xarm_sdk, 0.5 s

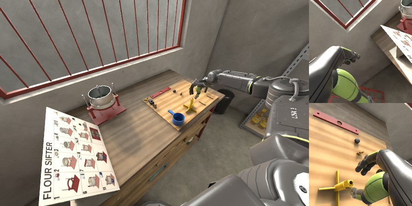R 551 -551 148, -1 2 -100, 99 -13 -1, 36, tips 15 22 125, 24 72 126, 7 73 125, -10 40 66, -21 39 60. L 375 344 415, 1 0 -100, -98 -17 -1, 96, tips 15 12 123, 21 -106 124, 4 -106 125, -13 -107 122, -28 -104 102. Base. Head -25 42. Camera 98 -36 639, 67 -31 -67, -42 -91 0
right.set_servo_cartesian([550.9, -550.8, 147.7, -179.5, -0.8, 82.6])
right.set_gripper_position(314)
right.move_thumb(14.7, 21.7, 124.8)
right.move_index(24.1, 71.9, 125.9)
right.move_middle(6.5, 72.6, 125.4)
right.move_ring(-10.2, 40.1, 65.8)
right.move_little(-21.4, 39.0, 59.5)
left.set_servo_cartesian([375.3, 343.8, 415.3, -179.4, -0.2, -79.9])
left.set_gripper_position(850)
left.move_thumb(15.0, 12.0, 123.1)
left.move_index(21.1, -105.7, 124.2)
left.move_middle(4.0, -106.2, 125.3)
left.move_ring(-12.5, -106.9, 121.5)
left.move_little(-28.1, -104.4, 102.2)
base.move(0.0, 0.0, 0.0)
head.move(-24.9, 42.0)

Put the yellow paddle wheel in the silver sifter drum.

right.set_servo_cartesian([546.8, -546.9, 130.1, -179.5, -0.8, 82.6])
right.move_thumb(14.9, 21.5, 124.8)
right.move_index(24.1, 72.1, 126.0)
right.move_middle(6.5, 72.7, 125.3)
right.move_ring(-10.3, 40.1, 65.2)
right.move_little(-20.8, 39.1, 59.0)
left.set_servo_cartesian([375.3, 344.0, 415.3, -179.4, -0.3, -79.9])
